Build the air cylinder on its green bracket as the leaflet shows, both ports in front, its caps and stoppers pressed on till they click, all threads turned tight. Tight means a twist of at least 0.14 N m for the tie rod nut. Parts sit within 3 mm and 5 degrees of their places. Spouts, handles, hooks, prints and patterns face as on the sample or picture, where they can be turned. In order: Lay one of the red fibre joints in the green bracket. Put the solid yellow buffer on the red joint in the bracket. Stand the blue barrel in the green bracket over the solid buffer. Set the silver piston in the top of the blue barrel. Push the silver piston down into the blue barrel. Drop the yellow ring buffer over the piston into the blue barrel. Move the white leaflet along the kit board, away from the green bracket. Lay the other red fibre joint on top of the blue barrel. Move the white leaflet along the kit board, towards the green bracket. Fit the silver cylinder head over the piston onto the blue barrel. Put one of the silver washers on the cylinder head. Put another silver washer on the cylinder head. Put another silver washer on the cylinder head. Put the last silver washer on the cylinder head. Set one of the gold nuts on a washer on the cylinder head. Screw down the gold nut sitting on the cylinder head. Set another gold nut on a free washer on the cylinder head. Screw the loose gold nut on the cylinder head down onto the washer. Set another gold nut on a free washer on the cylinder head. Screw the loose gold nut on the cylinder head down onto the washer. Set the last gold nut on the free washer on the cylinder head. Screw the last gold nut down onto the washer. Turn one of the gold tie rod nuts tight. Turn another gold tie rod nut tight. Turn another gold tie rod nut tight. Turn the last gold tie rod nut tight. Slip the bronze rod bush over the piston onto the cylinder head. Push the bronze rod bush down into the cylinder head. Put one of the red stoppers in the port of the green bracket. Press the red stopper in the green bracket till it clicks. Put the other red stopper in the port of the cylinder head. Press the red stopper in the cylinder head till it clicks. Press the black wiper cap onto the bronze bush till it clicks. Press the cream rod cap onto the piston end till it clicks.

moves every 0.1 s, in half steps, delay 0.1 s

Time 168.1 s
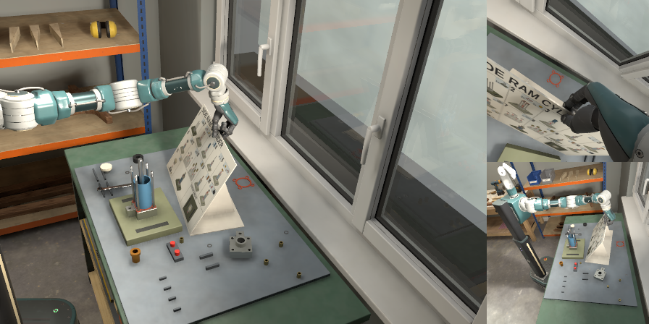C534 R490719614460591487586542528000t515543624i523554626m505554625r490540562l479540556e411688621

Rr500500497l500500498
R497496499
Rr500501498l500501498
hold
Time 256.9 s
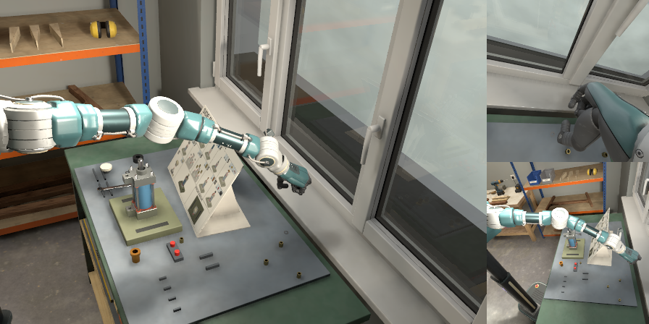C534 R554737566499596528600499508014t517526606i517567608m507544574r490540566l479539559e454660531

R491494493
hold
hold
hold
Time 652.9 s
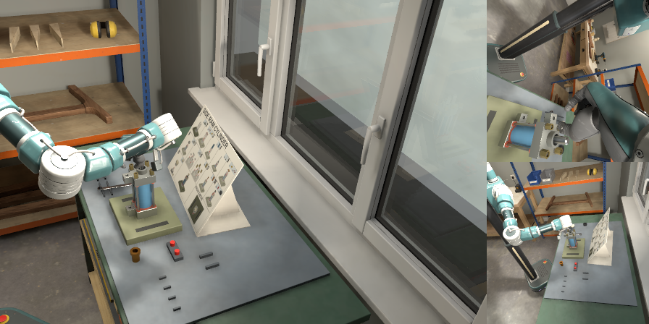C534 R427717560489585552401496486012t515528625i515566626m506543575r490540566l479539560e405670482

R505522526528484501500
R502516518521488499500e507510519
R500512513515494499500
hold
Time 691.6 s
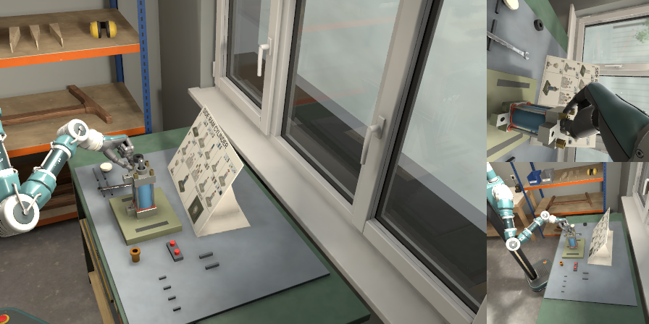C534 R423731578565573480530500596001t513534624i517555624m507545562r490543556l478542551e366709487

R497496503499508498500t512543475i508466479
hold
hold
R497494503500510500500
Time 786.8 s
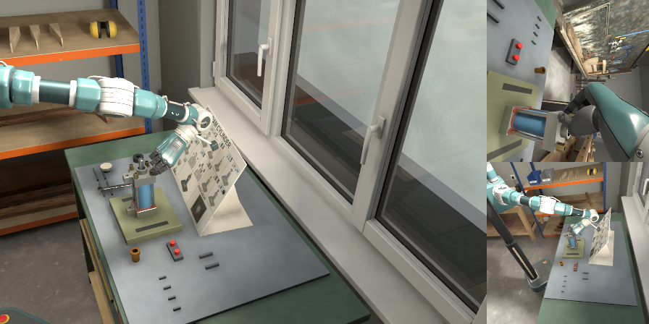C534 R443730569434575510485499401000t528556615i518546622m507545562r490543556l478542551e421652544

Rt489476510i499511504r500498502
Rt489477509i499512504m500500503r500499504l500499501
Rt488476507i498516503m500499506r500499504l501499505
Rt488481504m500499504r500499504l501499505
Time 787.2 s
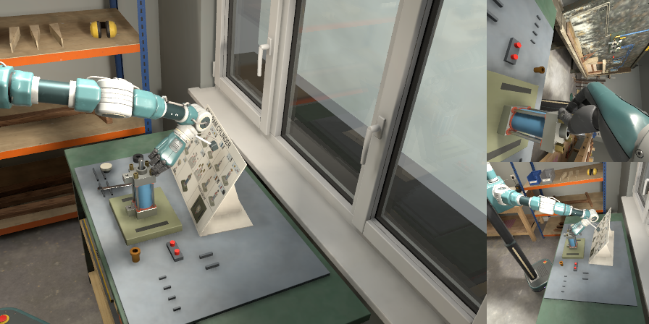C534 R443729570435575510484500401000t526545621i517556625m507545565r490541559l478541552e421653545

Rt487481503r500498503l501499503
Rt488484502i499503500m500500502r500499503l500500502
Rt497496500l500500502
Rt501502500m499500502
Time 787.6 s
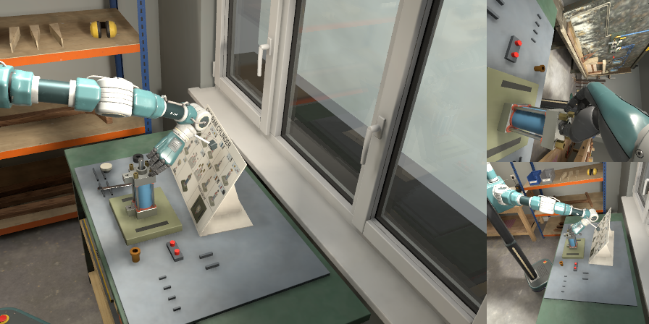C534 R441729571434575510485500401015t512524624i515564625m507544570r490539563l478540557e421653545

Rt503504500m499500502r500501502l500500502
Rt502503500m500500502
Rm500500502
Rm500500502l501499501
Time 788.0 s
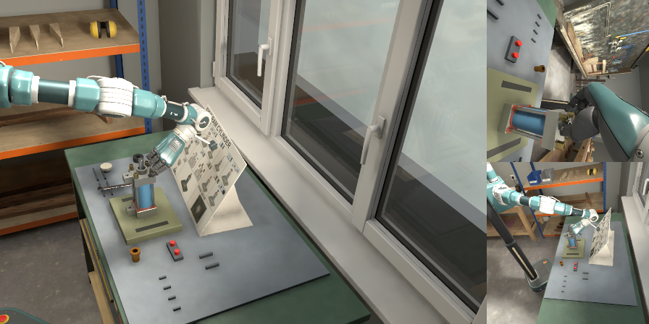C534 R442730571434575510485500401011t515528624i515565625m506544573r490540566l478540559e421653545

hold
R495498498
Rm500500501
R492498496
hold
R495498498
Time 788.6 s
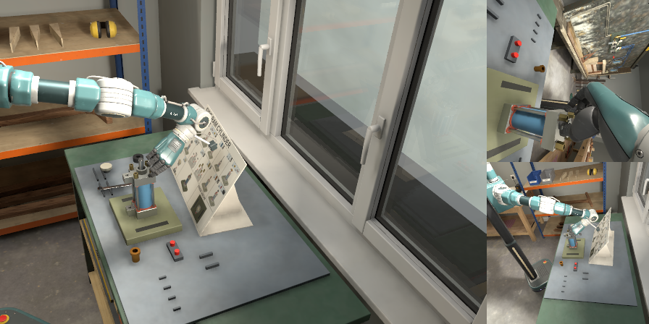C534 R441730570434575510485500401011t515528624i515565625m506544574r490540566l479539560e421652544

hold
R496498499500496500500
R496498501500490500500
R496498501500482500500e496502525
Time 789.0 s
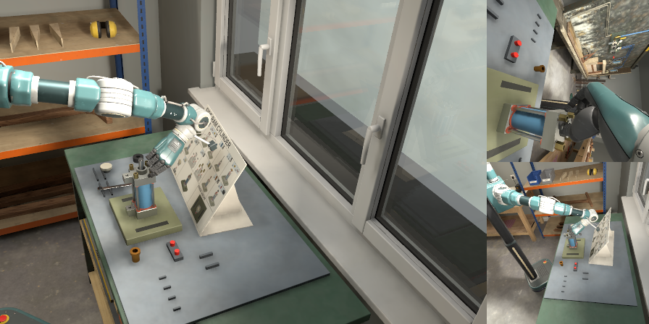C534 R442730570434575509487500401011t515528624i515565625m506544574r490540566l479539560e421653545

R497498503501474502500
R498498505501468502500
R496498506500464500500
R495498504500464500500
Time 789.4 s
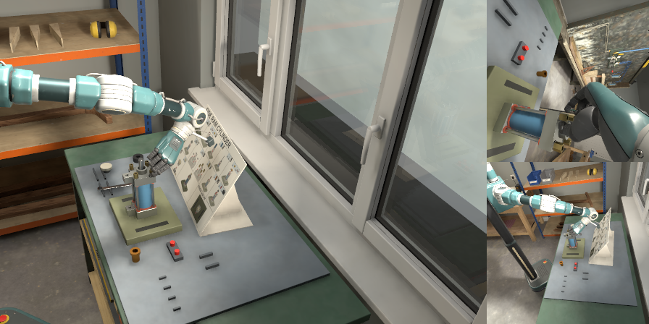C534 R442730571433574496506500400011t515528624i515565625m506544574r490540566l479539560e420651549

R495498504500466500500
R496498501500472500500
R496498501500480500500
R496498501500488500500
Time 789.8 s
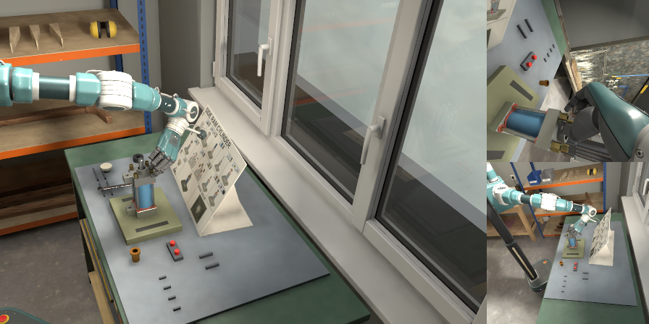C534 R442730571435574481528500404011t515528624i515565625m506544574r490540566l479539560e420650550

hold
hold
R497498497
hold
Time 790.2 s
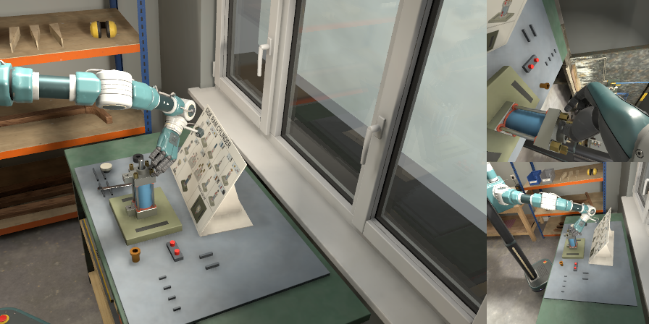C534 R442730572436574479532500405011t515528624i515565625m506544574r490540566l479539560e420650551

hold
Rt500502500i500498500
Rt500505500i500496500
Ri500496500
Rt500504500i500495500
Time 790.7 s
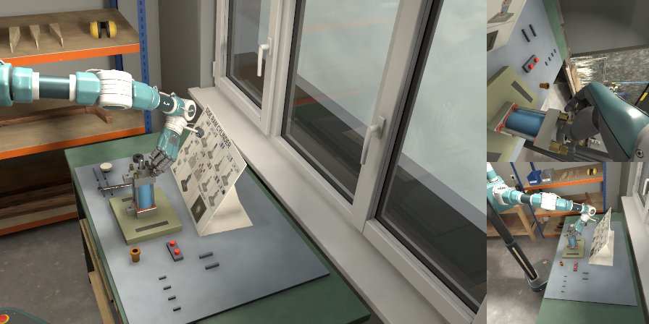C534 R442730572436574479532500405007t515531624i515562625m506544574r490540566l479539560e420650550

Rt500504500i500495500
Rt500499500i500495500
Rt500501500i500498500
Rt502518494i503483493m500500498r500500499l500501499
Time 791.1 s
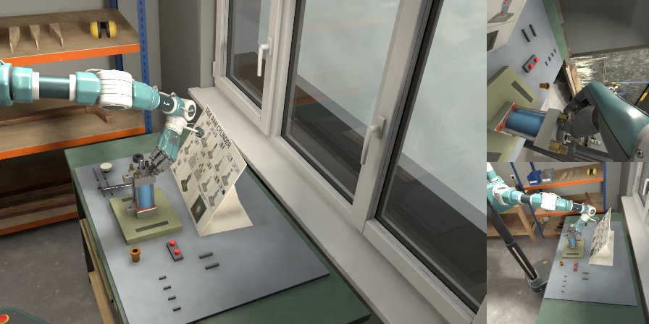C534 R442730572436574479532500405004t515532625i516558626m506544574r490540566l479539560e420650550

Rt504534484i506469483m500500497r500500497l500500497
Rt507544474i510460472m500500497l501500497
Ri509461473m500500497r500500497l501500497
Rt506543475i509460473m500500497r500500497l501501497
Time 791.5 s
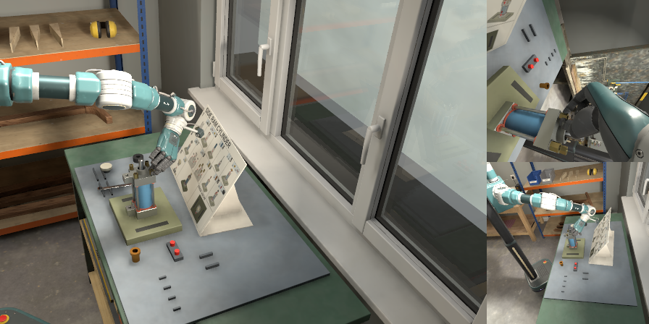C534 R441730572436574479532500405000t515536624i516556625m506544571r490540563l479539557e420650551

Rm500500497
Rm500500497r500500497l500500498
Rm500500497r500501497l500500498
R497496497500502500500
R497496497500512500500m500500497r500501498l500501498
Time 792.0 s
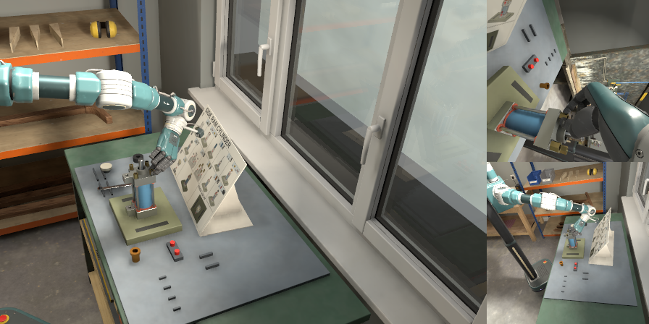C534 R441730572436574479531500405000t515536624i516557625m506544566r490541558l479540553e420650551

R498498494500522500500e496508508
R498498494500526500500
R495496493500528500500m500501498r500501499l500501499
R495496493502528499500
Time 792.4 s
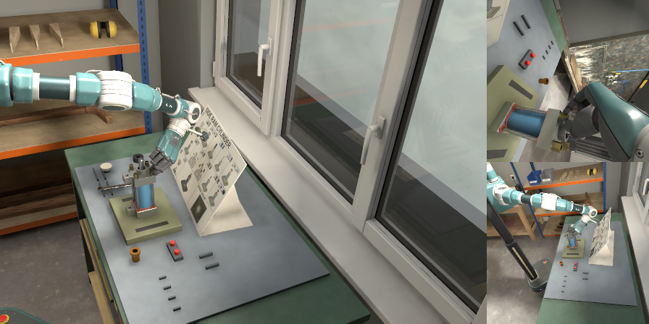C534 R442730571433573490515500401000t514535624i516556625m507545564r490541557l478541552e420651550

R495496493502528499500
R495496493500528500500t509543474r499501499
R495496493500526500500
R494496496500518500500
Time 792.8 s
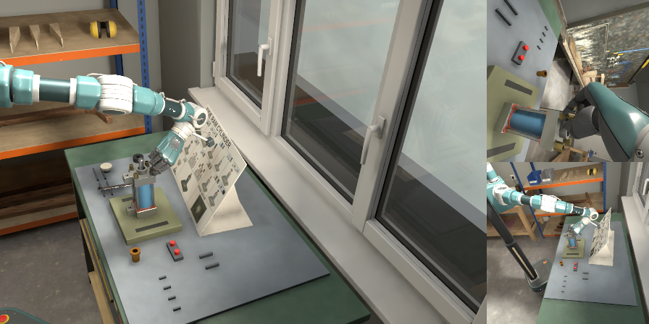C534 R442730571432574503495499400001t512535624i517555624m507545563r490542556l478542551e420653548

Rt511544474i508462475r500501500
hold
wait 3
R493494498t513544474
hold
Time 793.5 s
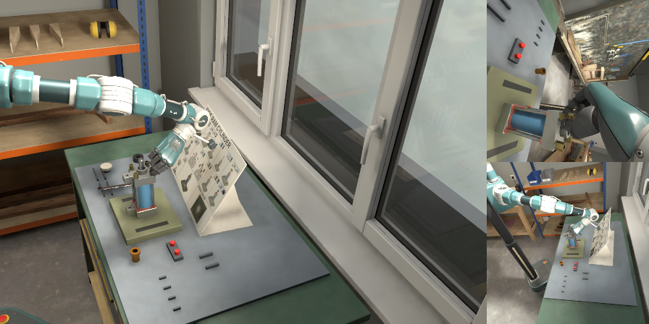C534 R442730571433574504492499400001t512534624i517555624m507545563r490543556l478542551e420653547

hold
hold
R495494498503508501500
R494494496503516501500t512545473i508463476
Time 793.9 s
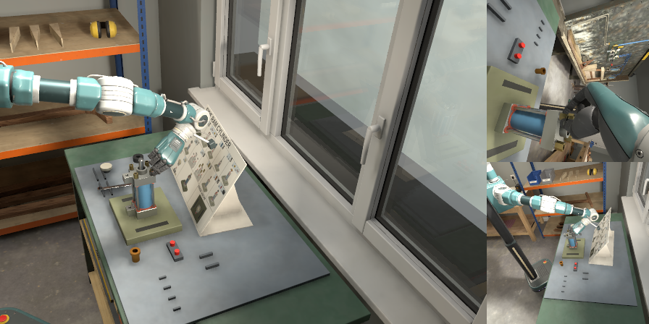C534 R442730571432574505492499400001t513534624i517555624m507545563r490543556l478542551e420653547

hold
R485498499t499533479
R486498503500502500500t495525484i507468478
Rt493514492i506473482
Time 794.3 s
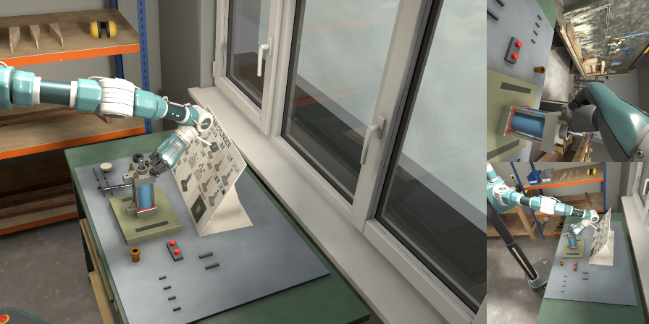C534 R442729569433574510485500401000t528558614i518546621m507545563r490543556l478542551e421653545

Rt493515491i506473482
Rt493516490i506472481
R489498510t493517489i507471479
Rt493517488i507470478
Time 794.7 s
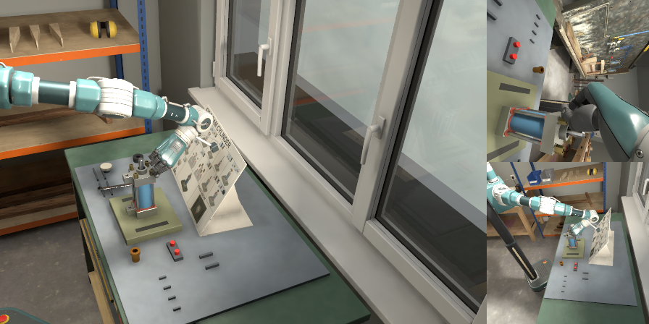C534 R443729569433574510485499401000t528558615i518546622m507545563r490543556l478542551e421653546

R496498499500500500500
Rt494516488i507471477
Ri506472477
R493498505t495515489
R493498505t495515490i505474478
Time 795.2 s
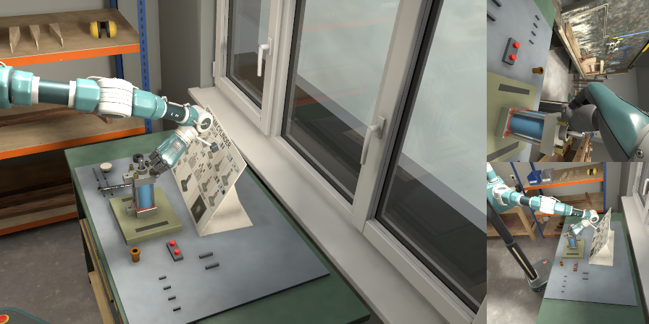C534 R443729569433574509485498401000t528558615i518545620m507545563r490543556l478542551e420654546

Rt494510494i503479483m500500498r500501498l500501499
Rt493503499i501486488m500501497l500501498
R496498499500500500500t492497504i499493494r500501498
Rt491490507i497500499m500501498r500501498l500501498
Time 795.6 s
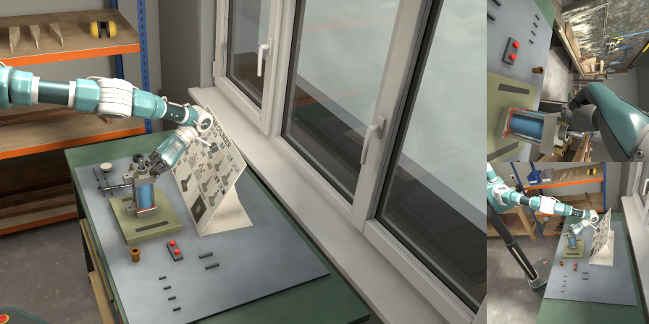C534 R442729569433573509485498401000t530557615i520545618m507546561r490544555l478543550e421653546

Rt488484508i493509503m500501498r500501498
Rt486483507i491513505m500499501r499500500l500500501
Rt490482506i494512504m500498504r500499503l501498503
Rm500498506r500498505l501498504
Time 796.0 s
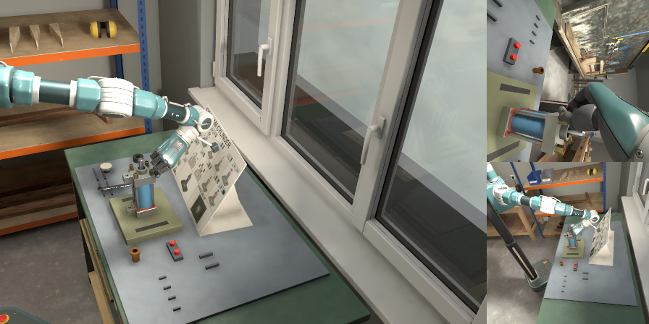C534 R443729569433573509485498401000t528549621i517550621m507546560r490544554l477543549e421653546

Rm500499506l501498504
Rt495494502i496500500r500499503l501499503
R494498500t495496501m500500503
Rt494496501r500500502
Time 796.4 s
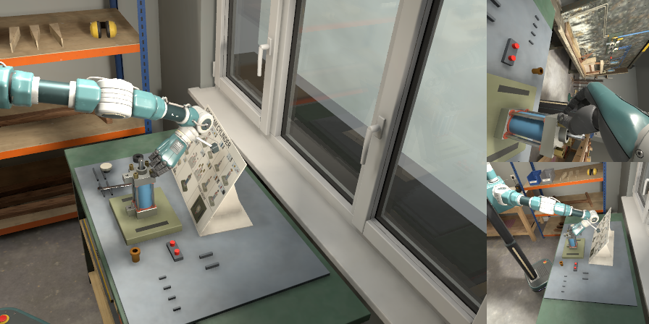C534 R443729568433574509485498401000t523541623i516558623m507544566r490542559l478541554e421653545

Rt494497501l500500501
hold
R492496501i496499499
R491496503502500499500t494493501i496503499m500500502r500499502l500500501
R491496505t494488502i495509500r500498503l501498503
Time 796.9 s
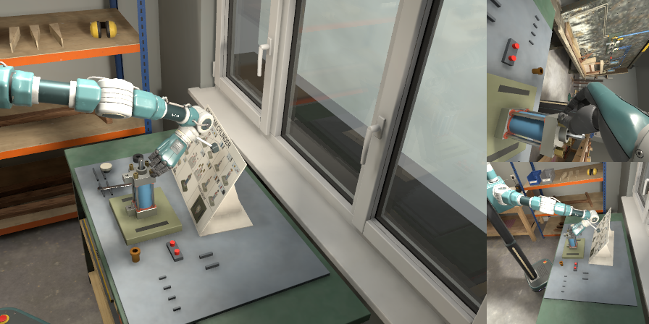C534 R443729568433574509484498401000t522543623i516559623m507544568r490541561l478540555e421653545

Rt493485502i495511500m500500502r500498504l501499504
Rt492484502m499500502l501499503
Rt491483503m499500502r500500502
R489496506t489482503m500500502l500500501
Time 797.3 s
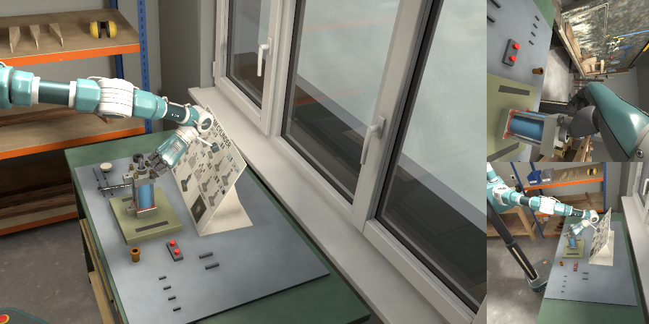C534 R444729568433574510484498401006t521536623i514570624m506544571r490540565l479539559e421653545

R489494504t488484502m500500502r500501501
R489492500m500500502
R496488495t501503500m500500502
R498486494t504507500
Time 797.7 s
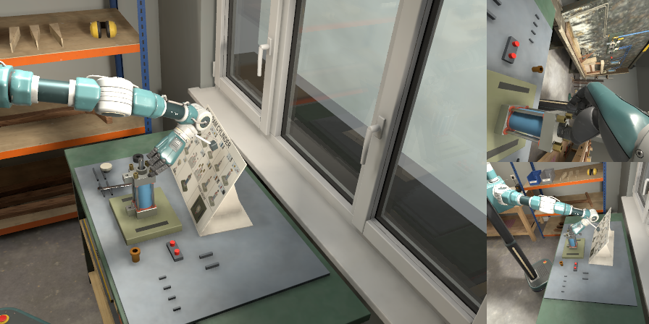C534 R442728570433574509485499401021t510521625i514571624m506544573r490540566l479539559e421652545

R499482496t504507500e500488506
R497480497e500482506
R496478499t501502500e499484504
R495480498t501501500
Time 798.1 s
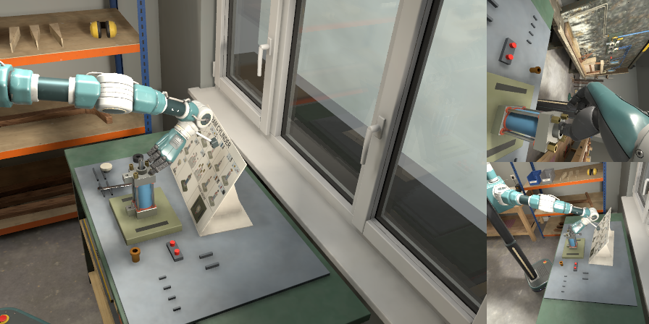C534 R442724569433574510485499401014t514528625i514571624m507544574r490540566l479539559e422648544

hold
hold
hold
hold
hold
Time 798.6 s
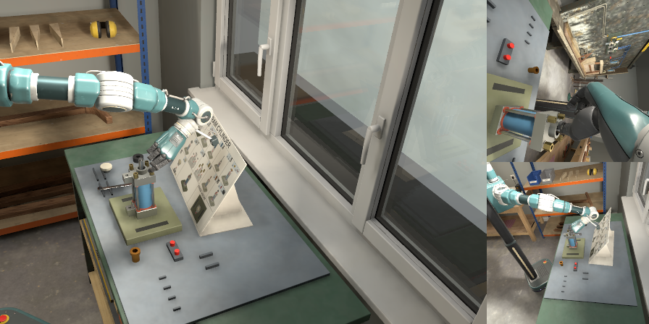C534 R443723569433574510485499401013t515529625i514571624m507544574r490540566l479539559e422647543

hold
R496498499
hold
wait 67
R496486499
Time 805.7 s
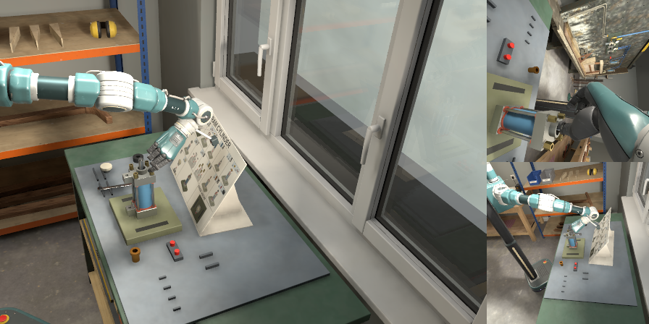C534 R443723569433574510485499401013t515529625i514571624m507544574r490540566l479539559e422648544

R496472501502500499500e502480506
R496466501e502474506
R494468500e502476506
R493480498
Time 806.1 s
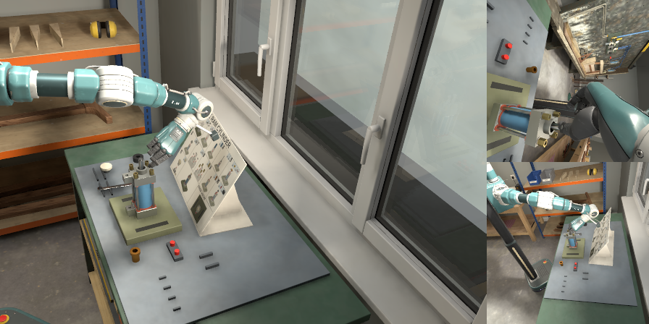C534 R442718570433574510485500401013t515529625i514571624m507544574r490540566l479539559e423642543

hold
hold
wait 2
Rt500496501i496504501m499500504
Rt500485502i497514502m499504521
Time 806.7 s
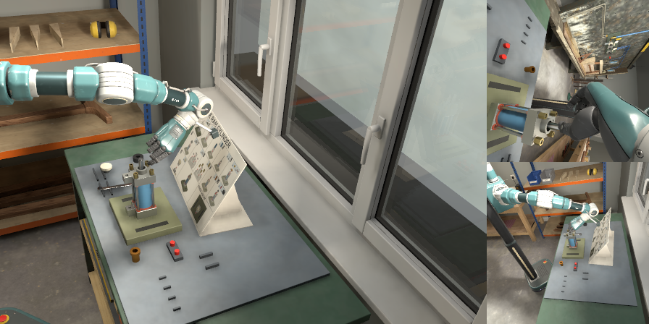C534 R442717570433574510485500401014t515529625i514571624m506544574r490540566l479539559e423641543

Rt500471501i500528501m498525543
Rt500466498i505531497m498550545
Rt500474496i506522496m500552528
Ri504512496m501536507
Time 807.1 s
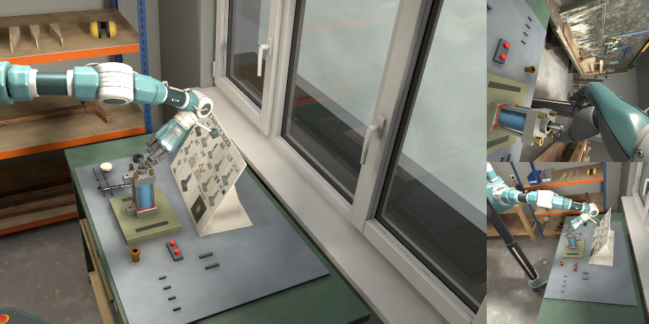C534 R442717570433574510485500401079t515497625i516603624m504578623r490540566l479539559e423641543

Rm502519500
Ri502501500
Ri502499501
Ri502497501 B502501495
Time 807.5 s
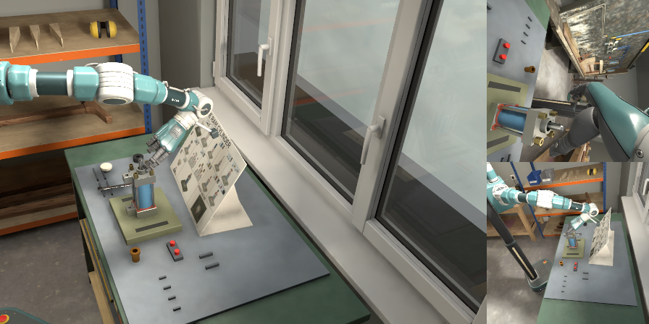C534 R442717570433574510485500401096t515488623i520611622m506606625r490540566l479539559e423641543

Ri502497501 B505504484
B509508471
B513512459
Ri501499501 B516514448
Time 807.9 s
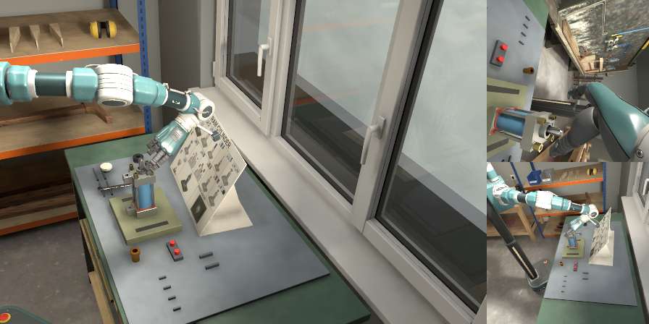C534 R444717565434574514479500402096t515488623i522607623m506606625r490540566l479539559e422641538

B519516439
B522518431
Ri501499501 B524520426
B525520422
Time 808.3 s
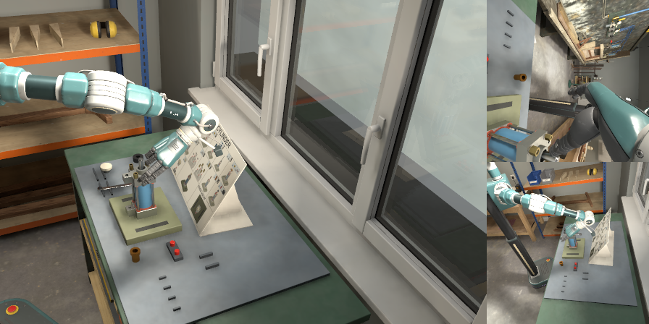C534 R445717547437574526462500408096t515488623i523607624m506606625r490540566l479539559e418641524

B526520420
B526520420
B525520422
B523519426
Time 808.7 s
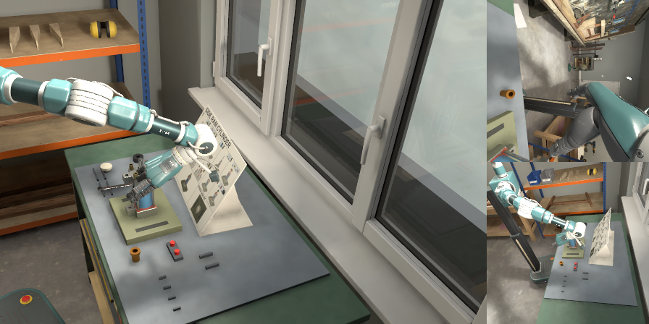C534 R442717526445574540441500419096t515488623i523604625m506606625r490540566l479539559e411641509

B522518432
B519516441
B516513451
B512510461
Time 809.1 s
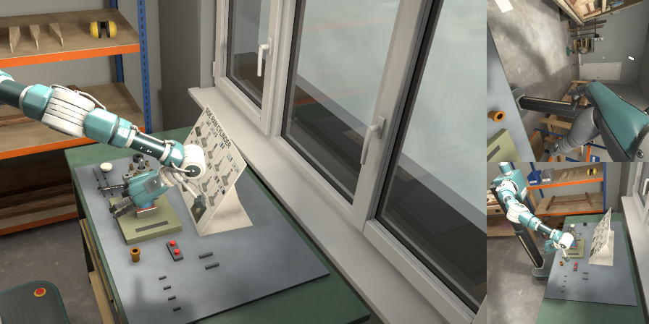C534 R436717509454574549427500432096t515488623i523604625m506606625r490540566l479539559e403641499

B508507473
R496498499 B504504485
hold
hold
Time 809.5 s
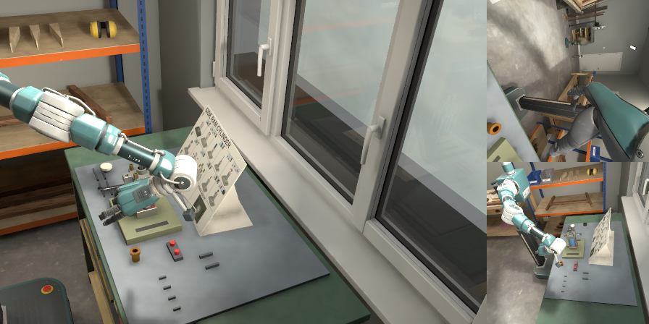C534 R433717503457574552422500437096t515488623i523604625m506606625r490540566l479539559e400641496

hold
R497500503502494499500t500507502i500498501m500498500
R496504506506488498500t500513502i500492501m500492500
R496508508510480499500t500515501i500488500m500488500
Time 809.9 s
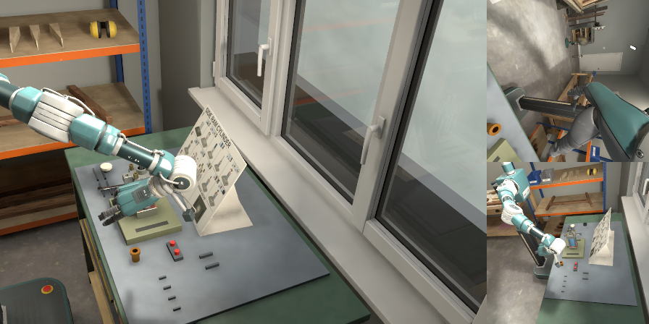C534 R433717503456573552424501435096t515491624i523603625m506605625r490540566l479539559e401641497

R496510508514474497500t500511500i500489500m500488500
R498512507516468497500t500508499i501491499m500488500
R498512507516466497500t500510500i501489500m500488500
R499514509516466497500t500506500i500489500m500488500
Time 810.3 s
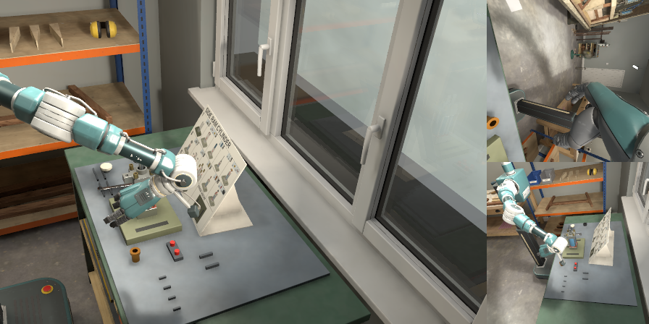C534 R433720504447569549439509421067t515507624i524588625m506589625r490540566l479539559e401642498

R499514509518466496500t500505500i500495500m500495500
R497512510518466496500t500503500i500495500m500495500
R497512510516466497500t500503500m500496500
R497512510516466497500t500503500
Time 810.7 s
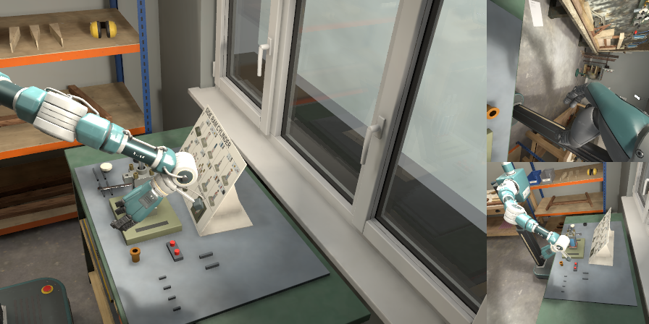C534 R433723506437565543460521411051t515513624i524579625m506580625r490540566l479539559e402642499

R498514511516466497500t500504500i500498500
R500514511518466496500t500501500i499500500
R500512511518466496500t500501500i500501500
R497512510516466497500i500501500
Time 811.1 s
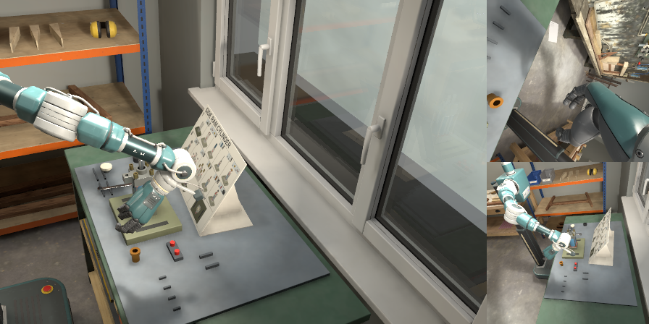C534 R433726507429562534484533407046t515516625i523577625m506577625r490540566l479539559e402642499

R497512510515466495500
R497512510518466496500
R497512510518468496500
R497514510516468497500
